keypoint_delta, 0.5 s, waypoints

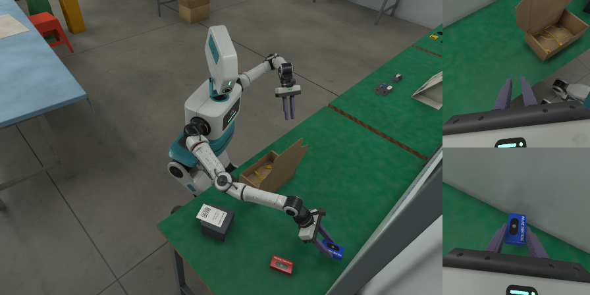R 489 1107 534, 67 67 -32, -43 0 -90, 49. L 420 1011 1238, 16 84 -52, -95 0 -30, 24. Base. Camera 2004, 3 71 70, 100 -4 0

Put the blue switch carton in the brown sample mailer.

R494464507496500493503500507 L500500500 B500500500
